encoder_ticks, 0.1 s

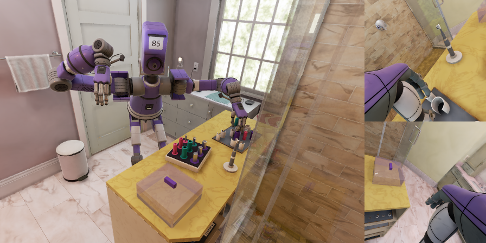R joints 157 67 -65 125 95 -110 63, 419 -251 289, 0 0 -100, 99 -14 0, 96, tips 15 -12 123, 21 106 124, 4 106 125, -13 107 122. L joints 115 92 -63 115 78 -71 31, 496 419 116, 0 0 -100, -99 -12 0, 30, tips 15 -24 124, 24 -69 125, 7 -69 125, -10 -40 66. Torso joints 220. Base. Camera 1283 -199 621, -83 31 -47, 30 95 8
3837,2813,1304,3469,3124,798,2769,96,15,-12,123,21,106,124,4,106,125,-13,107,122,3362,3095,1332,3351,2931,1246,2406,30,15,-24,124,24,-69,125,7,-69,125,-10,-40,66,220,0,0,2048

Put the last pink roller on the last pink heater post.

3841,2810,1306,3465,3127,793,2769,96,15,-12,123,21,106,124,4,106,125,-13,107,122,3408,3148,1260,3272,2997,1304,2260,30,15,-24,124,24,-69,125,7,-70,125,-10,-40,66,218,0,0,2048
